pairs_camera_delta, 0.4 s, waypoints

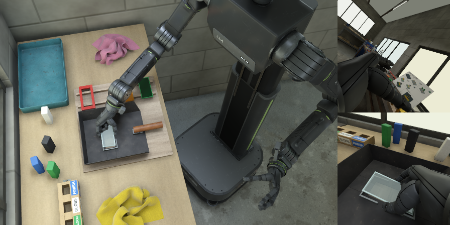R -246 93 1466, 19 85 49, -97 23 -3, 27, tips 12 12 104, 13 67 105, 5 37 54, -9 35 48, -18 35 44. L 269 249 1139, -94 28 -20, -33 -65 68, 81, tips 13 10 103, 18 -89 104, 3 -89 105, -11 -90 102, -24 -88 86. Base. Camera 1344, 2 -51 -86

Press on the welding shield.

R: position x=+1 y=+3 z=+5 rotation rx=-1.0 ry=-3.6 rz=+2.1 grip=-15 thumb thumb_x=+1 thumb_y=+4 thumb_z=+0 index index_x=+0 index_y=-2 index_z=+0 middle middle_x=+0 middle_y=+0 middle_z=+2 ring ring_x=+0 ring_y=+0 ring_z=+2 little little_x=+0 little_y=-1 little_z=+2 | L: position x=+0 y=+0 z=+0 | base forward=+0 left=+0 turn_left=+0.0
